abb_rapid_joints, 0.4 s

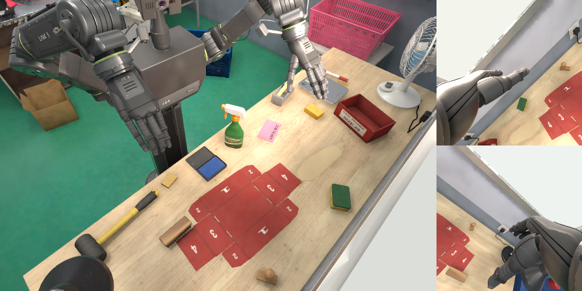R joints -15 145 43 72 126 -81 22, 498 -274 542, 0 0 -100, 100 0 0, 81, tips 13 -10 103, 18 89 104, 3 89 105, -11 90 102, -24 88 86. L joints 144 27 -111 77 108 -81 46, 544 120 479, 0 0 -100, -100 0 0, 47, tips 68 -58 79, 22 -115 88, 3 -119 95, -13 -111 93, -28 -94 81. Torso joints 767. Base. Camera 838 -388 919, -47 39 -79, 63 77 0
T_ROB_R: MoveAbsJ [-14.9,144.9,43.5,72.3,126.0,-80.8,21.5], vmax, fine, tool0;
T_ROB_R: g_MoveTo 80.6;
T_ROB_R: Set_thumb [12.5,-10.3,103.3];
T_ROB_R: Set_index [17.8,89.0,104.3];
T_ROB_R: Set_middle [3.3,89.5,105.3];
T_ROB_R: Set_ring [-10.6,89.9,102.2];
T_ROB_R: Set_little [-23.7,87.8,85.8];
T_ROB_L: MoveAbsJ [144.1,26.5,-111.0,77.1,108.0,-81.0,46.3], vmax, fine, tool0;
T_ROB_L: g_MoveTo 46.6;
T_ROB_L: Set_thumb [68.0,-57.7,79.2];
T_ROB_L: Set_index [21.7,-115.1,87.8];
T_ROB_L: Set_middle [3.2,-118.8,94.7];
T_ROB_L: Set_ring [-13.0,-110.9,92.6];
T_ROB_L: Set_little [-28.3,-94.4,81.2];
Set_torso [767.5];
Set_base [0.0,0.0,0.0];

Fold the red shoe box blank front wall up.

T_ROB_L: g_MoveTo 16.1;
T_ROB_L: Set_thumb [47.4,-80.9,69.1];
T_ROB_L: Set_index [23.3,-111.2,91.0];
T_ROB_L: Set_middle [3.7,-96.3,100.9];
T_ROB_L: Set_ring [-14.2,-105.9,92.4];
T_ROB_L: Set_little [-32.5,-97.2,77.4];
Set_base [-0.1,-0.1,0.0];
